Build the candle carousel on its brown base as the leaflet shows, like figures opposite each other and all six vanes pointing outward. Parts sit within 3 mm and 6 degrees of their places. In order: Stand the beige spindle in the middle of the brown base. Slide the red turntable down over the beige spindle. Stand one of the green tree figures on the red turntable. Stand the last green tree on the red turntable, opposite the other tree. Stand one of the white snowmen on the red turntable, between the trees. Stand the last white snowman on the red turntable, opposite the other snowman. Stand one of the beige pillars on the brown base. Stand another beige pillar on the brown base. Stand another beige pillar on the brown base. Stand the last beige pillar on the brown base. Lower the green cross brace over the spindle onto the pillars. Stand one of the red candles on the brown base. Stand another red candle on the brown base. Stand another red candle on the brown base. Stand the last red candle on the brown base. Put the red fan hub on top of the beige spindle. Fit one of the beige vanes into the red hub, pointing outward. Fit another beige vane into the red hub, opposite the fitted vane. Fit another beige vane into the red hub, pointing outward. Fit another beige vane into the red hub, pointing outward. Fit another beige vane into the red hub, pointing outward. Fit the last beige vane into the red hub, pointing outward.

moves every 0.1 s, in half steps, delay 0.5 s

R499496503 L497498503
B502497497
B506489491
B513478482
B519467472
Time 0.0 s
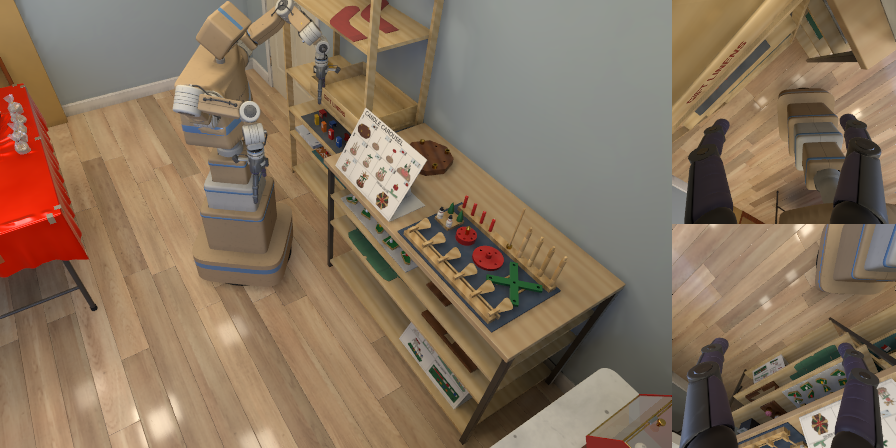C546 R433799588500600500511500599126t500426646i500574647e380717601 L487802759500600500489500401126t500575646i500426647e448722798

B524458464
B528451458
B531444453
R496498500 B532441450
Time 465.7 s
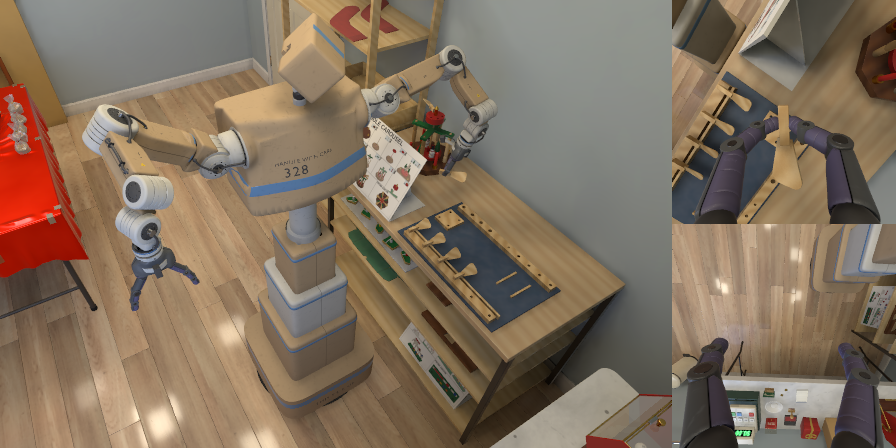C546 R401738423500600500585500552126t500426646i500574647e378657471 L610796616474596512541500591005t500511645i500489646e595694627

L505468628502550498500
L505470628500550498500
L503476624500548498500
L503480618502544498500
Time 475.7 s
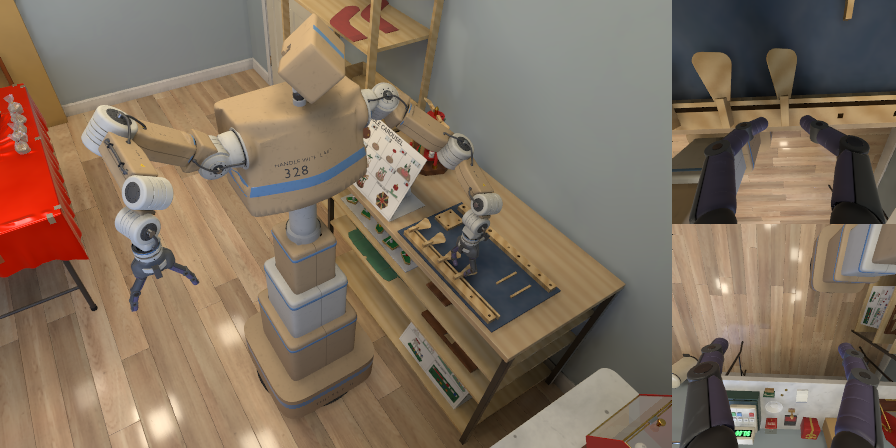C546 R401738422500600500585500552126t500426646i500574647e377657472 L616834522500600500551500414035t500526646i500474646e599738566

L498504502t500496500i500505500
L500500504t500496500i500505500
Lt500496500i500505500
Lt500496500i500505500
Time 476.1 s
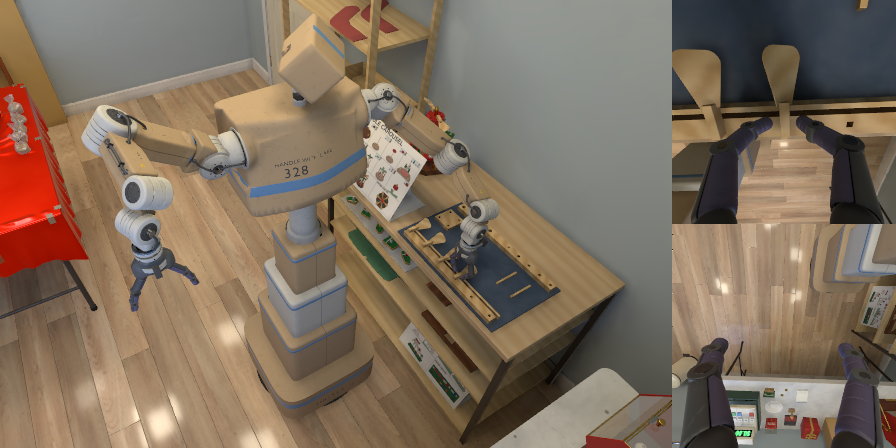C546 R401738422500600500585500552126t500426646i500574647e377657472 L616841522500600500551500414026t500522646i500479646e596741563

Lt500496500i500505500
Lt500496500i500505500
Lt500496498i500507497
Lt500487494i500520490
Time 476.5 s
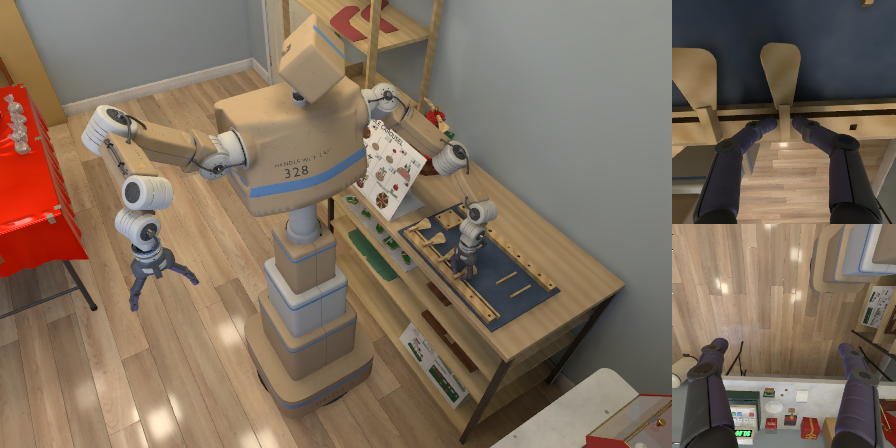C546 R401738422500600500585500552126t500426646i500574647e377657472 L616843522500600500551500414015t500517646i500485647e595742562

L498496502t500478488i500532480
L498492502t500476487i500534478
L498484502i500534478
L500472502
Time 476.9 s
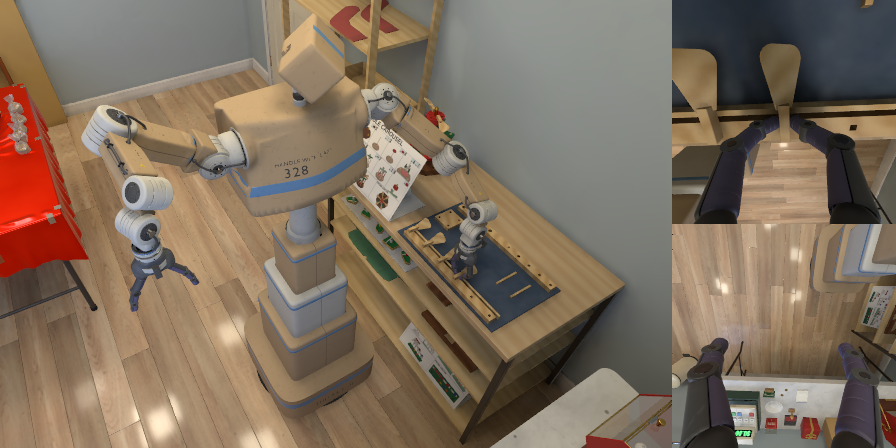C546 R401738422500600500585500552126t500426646i500574647e377657472 L616843522500600500551500414009t500514646i500488647e595742562

L498462502
L500452502
L498446510500496500500
L494442550502474502500
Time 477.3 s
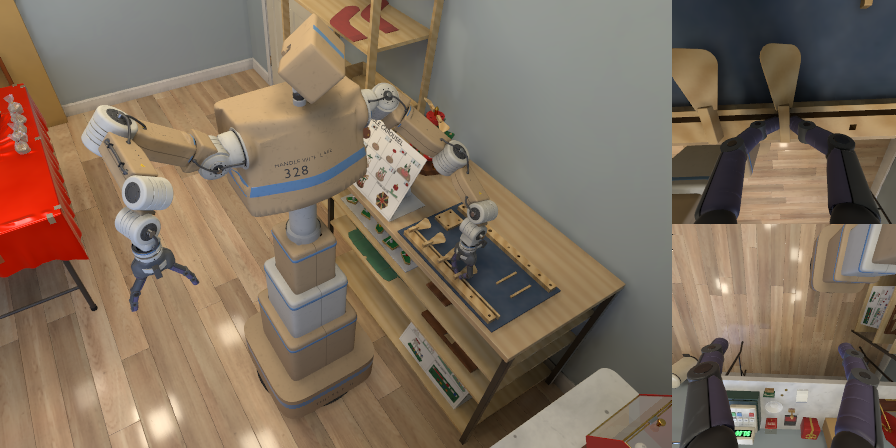C546 R401738422500600500585500552126t500426646i500574647e377657472 L616842522500600500551500414005t500512645i500490646e596742562

L493440596502448502500
L491442622500434500500
L491444624500434500500
L491448622502434502500
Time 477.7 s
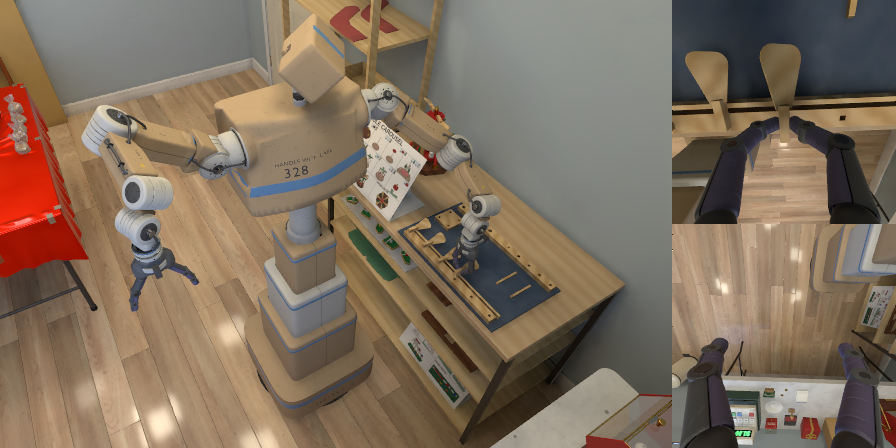C546 R401738422500600500585500552126t500426646i500574647e377657472 L616835522501600500552499414005t500512645i500490646e599739566

L491448624502432502500
L489450624502430502500
L489452626500430502500
L489454626500430504500
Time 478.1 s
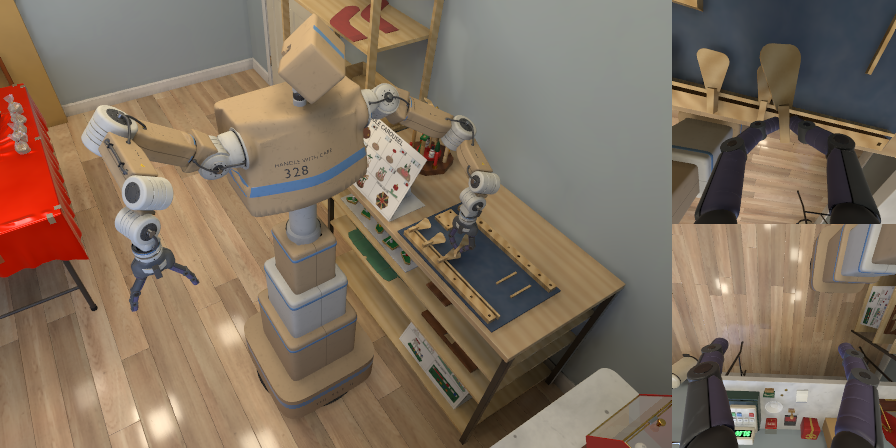C546 R401738423500600500585500552126t500426646i500574647e377657472 L615823540502600500578499437005t500512645i500490646e604734585

L489454624500432504500
L491452626500430502500
L491456622500432502500e458394542
L491456626500430502500
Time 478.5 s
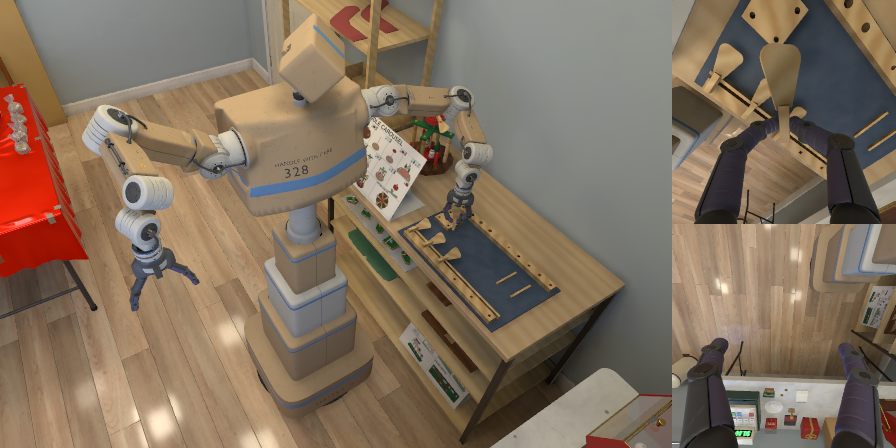C546 R401738423500600501585500552126t500426646i500574647e378657472 L613813565502600501598499480005t500512645i500490646e604720608

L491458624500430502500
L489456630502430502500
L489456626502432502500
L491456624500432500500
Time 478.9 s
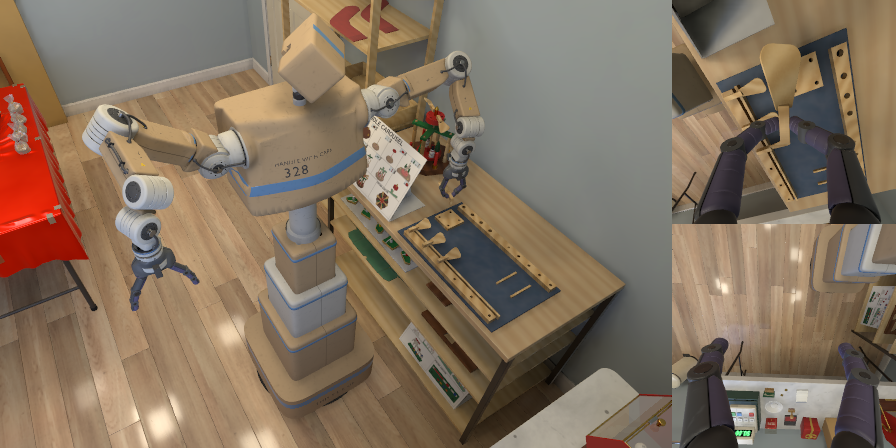C546 R401738423500600500585500552126t500426646i500574647e378657472 L611804590500600502596499528005t500512645i500490646e599695621

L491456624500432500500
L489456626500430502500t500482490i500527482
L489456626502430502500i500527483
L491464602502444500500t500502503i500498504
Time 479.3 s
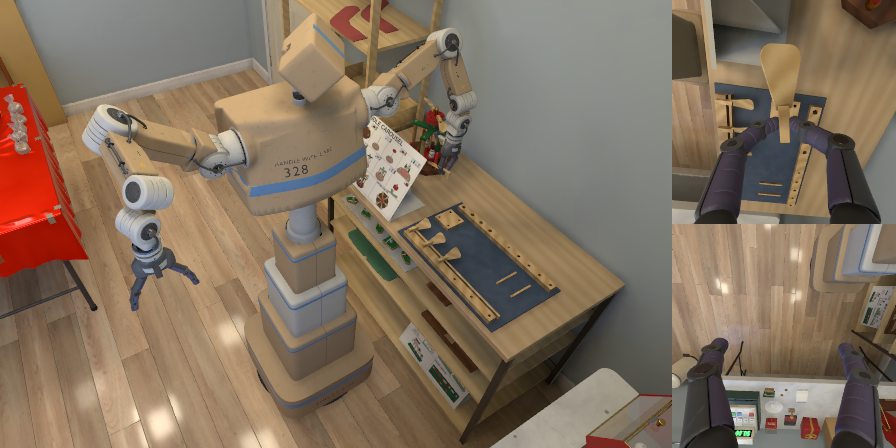C546 R401738423500600500585500552126t500426646i500574647e378657471 L609796616498600502571500570005t500512645i500490646e589678628

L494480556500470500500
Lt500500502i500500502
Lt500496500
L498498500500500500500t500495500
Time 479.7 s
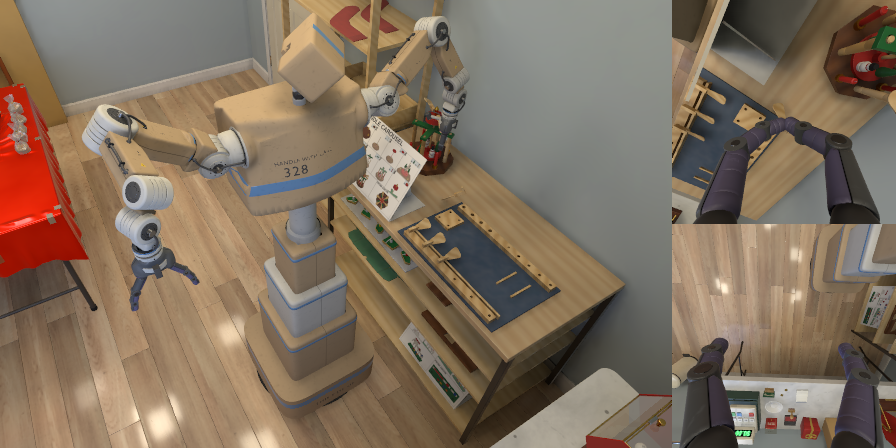C546 R401738423500600500585500552126t500426646i500574647e378657471 L607787641497600501529500596000t500507643i500497643e579670634

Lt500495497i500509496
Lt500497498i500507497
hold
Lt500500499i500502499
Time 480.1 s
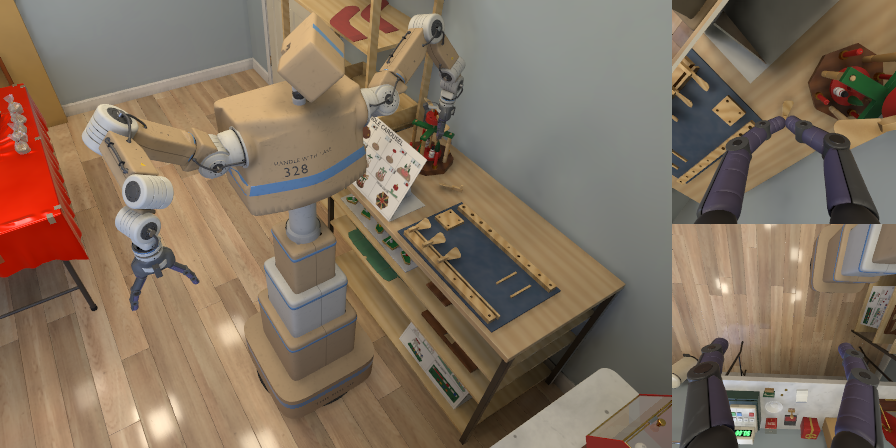C546 R401738423500600500585500552126t500426646i500574647e378657471 L607784651497600500510500599000t500509646i500494647e575669636

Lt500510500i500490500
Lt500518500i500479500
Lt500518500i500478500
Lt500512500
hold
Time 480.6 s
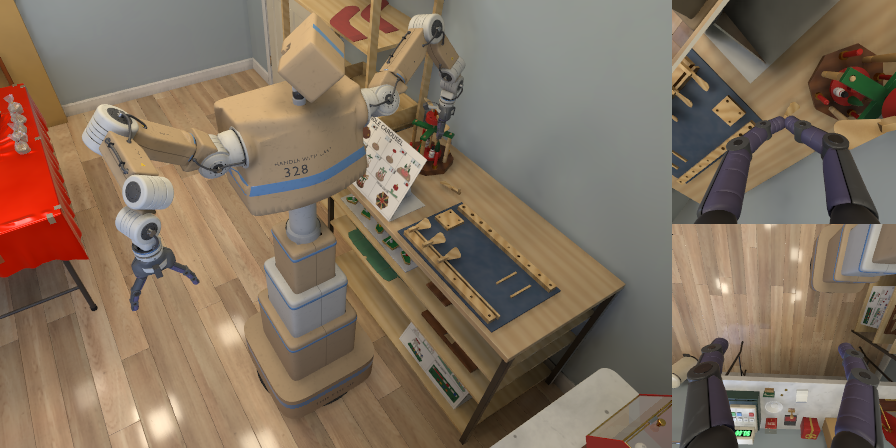C546 R401738423500600500585500552126t500426646i500574647e378657471 L606784651496600500510501599000t500508646i500495646e574669636

hold
hold
hold
hold
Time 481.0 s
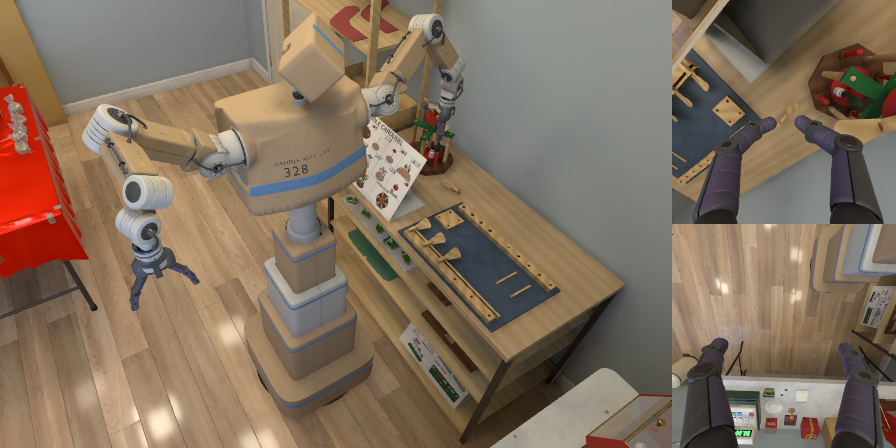C546 R401738423500600500585500552126t500426646i500574647e378657471 L607784651496600500510500599027t500524646i500480646e574669636

hold
L498498498
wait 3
L500492500t500495500i500504500
L500488500
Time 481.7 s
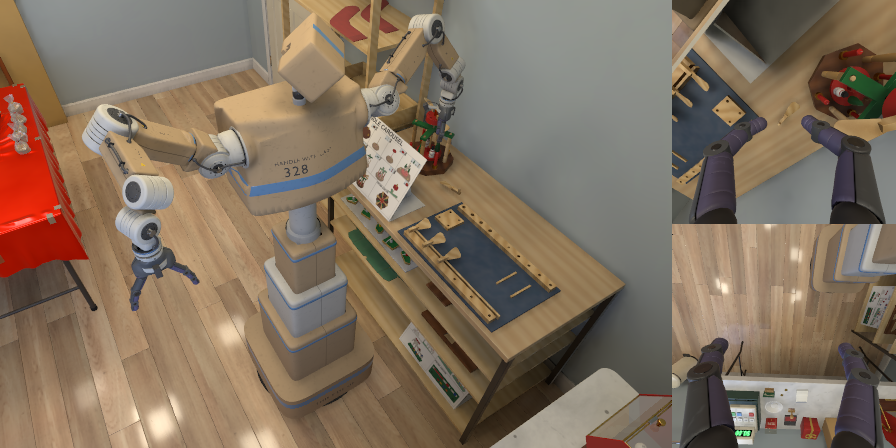C546 R401738423500600500585500552126t500426646i500574647e378657471 L607784651496600500510500599040t500529646i500472646e574669636

L498484500i500504500
L496482502t500496500i500504500
L496482502t500498500
L498484502t500490497i500515496
Lt500496499i500505499
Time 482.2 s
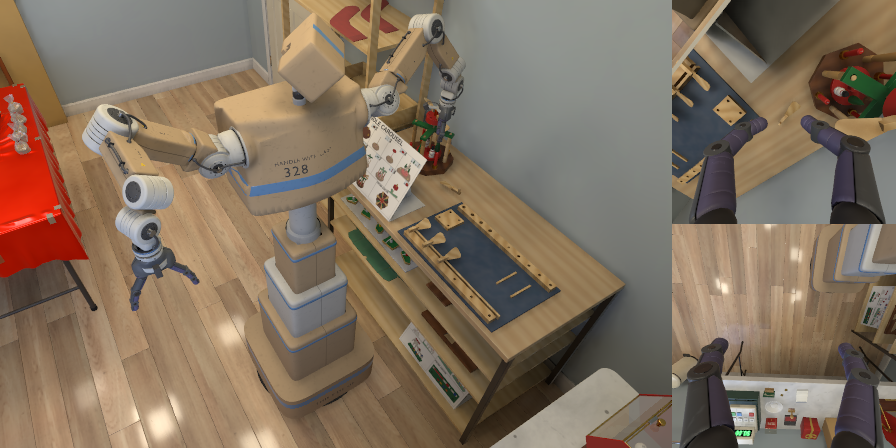C546 R401738423500600500585500552126t500426646i500574647e378657471 L607783651497600500510501599036t500526646i500474646e574669636

Lt500490497i500514495
Lt500504502i500494502
hold
L498498500 B500501500
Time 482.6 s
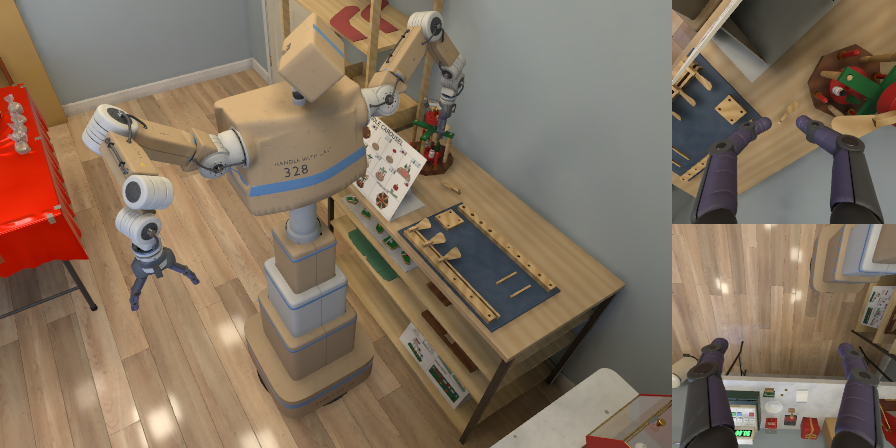C546 R401738423500600500585500552126t500426646i500574647e378657471 L606780651497600500510500599027t500522646i500478646e573667636

B500508499
B499521498
B498534497
B498541496
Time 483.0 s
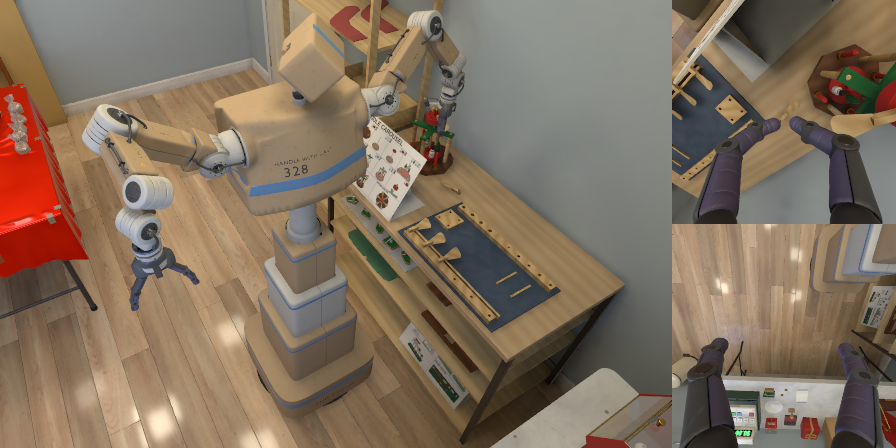C546 R401738423500600500585500552126t500426646i500574647e378657471 L607780651496600500510500599014t500516645i500486644e573666635

B499540496
B499533497
B499518499
hold
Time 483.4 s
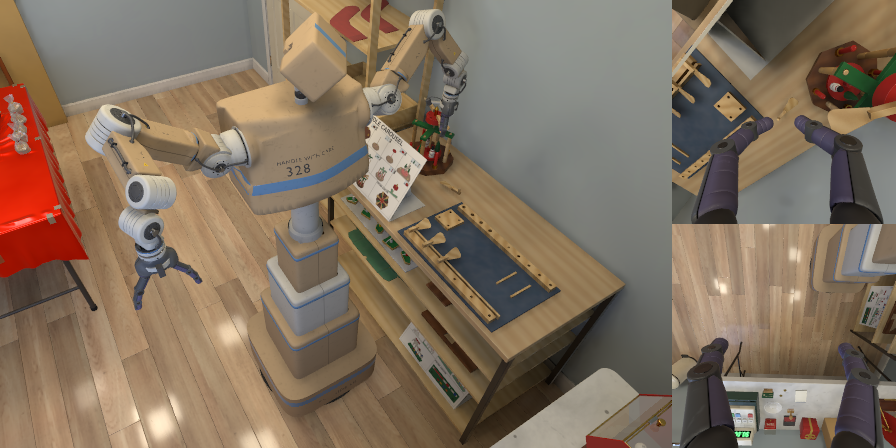C546 R404739425501600501586499552126t500426646i500574647e381657474 L610779652497600500510500599024t500521646i500480646e576666637

hold
hold
hold
hold
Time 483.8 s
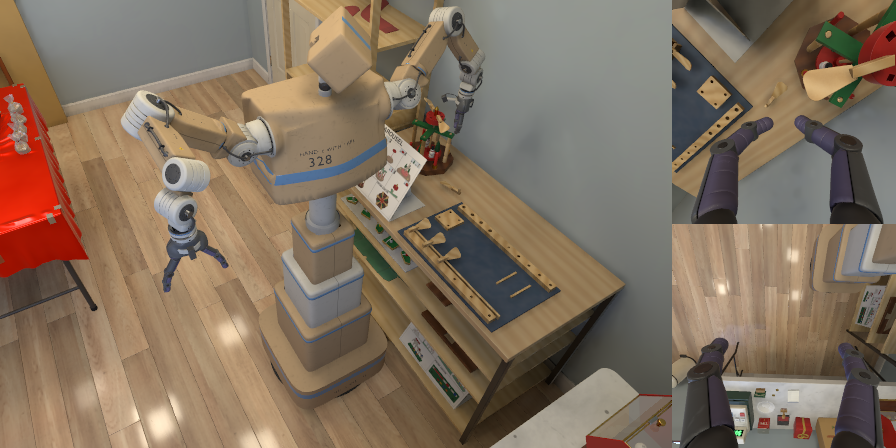C546 R418737436500600500586500551126t500426646i500574647e393657483 L626781661496600500511501599024t500521646i500480646e590667645

hold
hold
hold
hold
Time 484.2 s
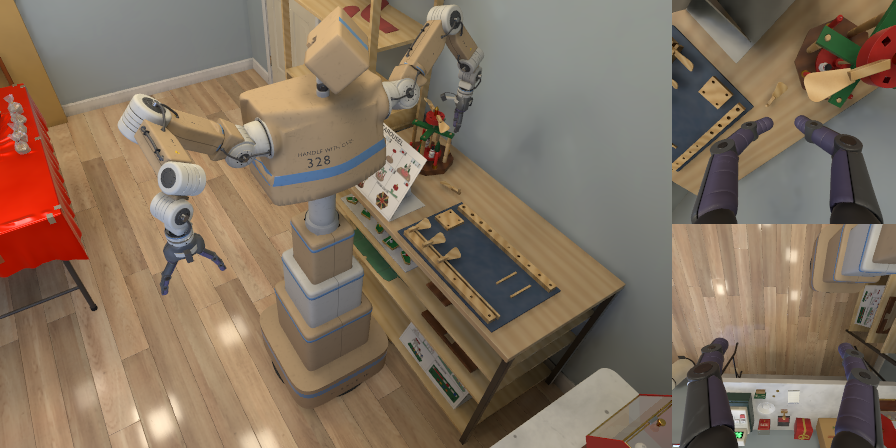C546 R416738435500600501586499551126t500426646i500574647e394657484 L624779660497600500511500599024t500521646i500480646e591666646

hold
L502512498500506500500
L506528492500512500500
L512556482500524498500
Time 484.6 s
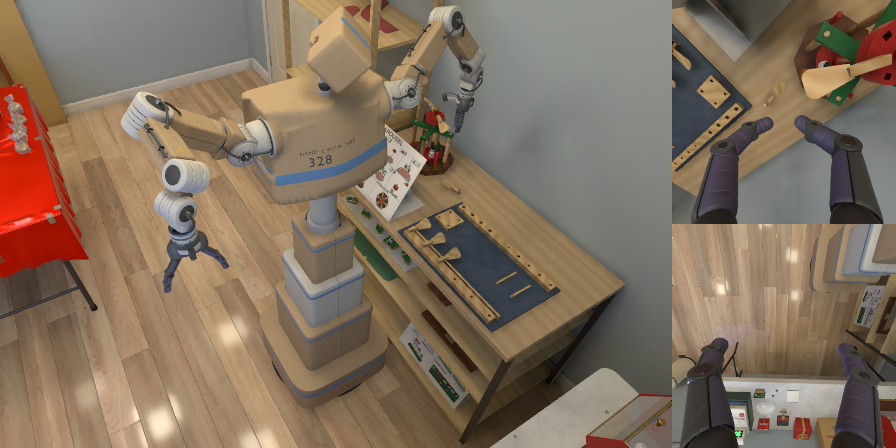C546 R417738435500600500586500551126t500426646i500574647e394657484 L625780661496600500511501599024t500521646i500480646e591667646

L518578476500536496500
L521600468500548496500
L525610462500556496500
L525616462500554496500
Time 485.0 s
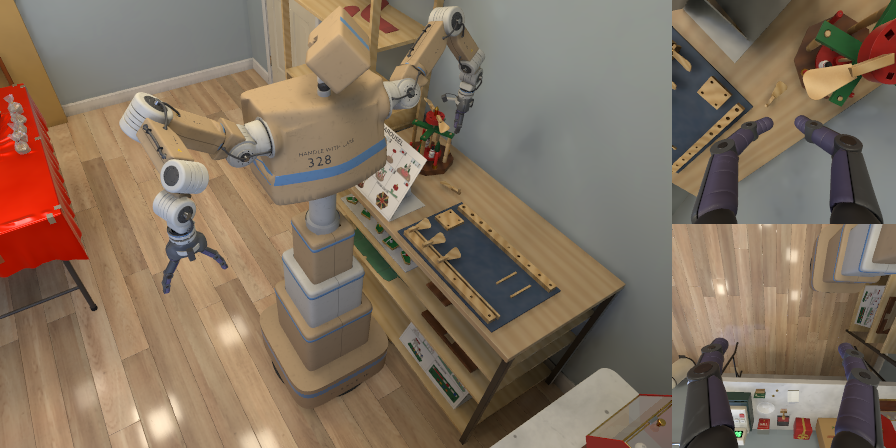C546 R417738435500600500586500551126t500426646i500574647e394657484 L625781660496600500514501599024t500521646i500480646e592667646

L523622466500548496500
L516620474500538498500
L512614480500528498500
L508600484500522496500
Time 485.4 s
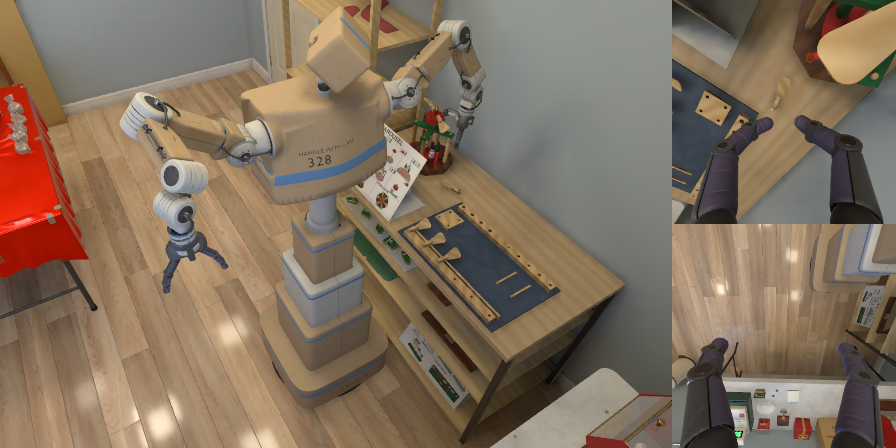C546 R417738435500600500586500551126t500426646i500574647e394657484 L629799654498600500540501592024t500521646i500480646e600678645

L506576490500516496500
L500546496
L498526500500504498500
L498510502
